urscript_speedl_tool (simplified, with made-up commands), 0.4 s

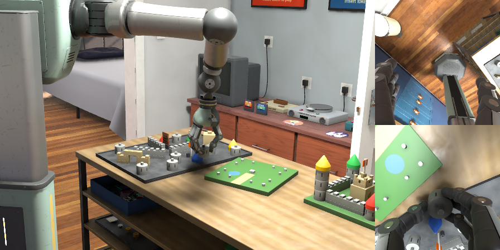R 65 520 1603, -4 100 -1, -95 -4 -30, 33, tips 0 -22 144, 23 15 145, 0 28 147, -23 15 145. L -683 188 1934, 0 100 0, 99 0 -11, 126, tips 0 76 145, 23 -74 147, 0 -74 147, -23 -74 147. Base. Camera 613, 0 26 96, 100 -1 0

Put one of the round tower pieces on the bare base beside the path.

right: speedl(in_tool([0.138, -0.080, 0.032, -0.01, -0.03, 0.23]), a=5)
right: rq_move(218)
right: set_thumb([0.000, -0.002, 0.002])
right: set_index([0.000, -0.002, -0.001])
right: set_middle([0.000, -0.004, -0.003])
right: set_ring([0.000, 0.000, 0.000])
left: speedl(in_tool([0.000, 0.000, 0.000, 0.00, 0.00, 0.00]), a=5)
left: rq_move(0)
left: set_thumb([0.000, 0.000, 0.000])
left: set_index([0.000, 0.000, 0.000])
left: set_middle([0.000, 0.000, 0.000])
left: set_ring([0.000, 0.000, 0.000])
set_base([0.000, 0.000, 0.000])
